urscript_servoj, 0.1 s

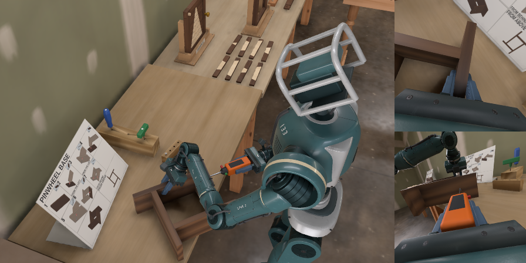R joints -31 1 6 97 -68 57 -120, 316 -120 853, 69 72 0, 72 -69 2, 42. L joints 38 6 -51 78 -2 -99 -91, 541 117 886, 39 41 -83, 73 -68 1, 22. Torso joints 494. Base. Camera 10 1009 2240, 28 -65 -71, -93 -37 -2
servoj([-0.5359, 0.0228, 0.1094, 1.6855, -1.1943, 0.9885, -2.0955]) # right
rq_move(158) # right
servoj([0.6572, 0.1079, -0.8865, 1.3540, -0.0428, -1.7229, -1.5832]) # left
rq_move(205) # left
set_torso([0.494])
set_base([0.000, 0.000, 0.0000])

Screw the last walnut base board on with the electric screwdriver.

servoj([-0.5216, 0.0128, 0.0853, 1.6921, -1.2197, 0.9514, -2.0631]) # right
rq_move(182) # right
servoj([0.6405, 0.1071, -0.8883, 1.3773, -0.0299, -1.7208, -1.5775]) # left
rq_move(255) # left
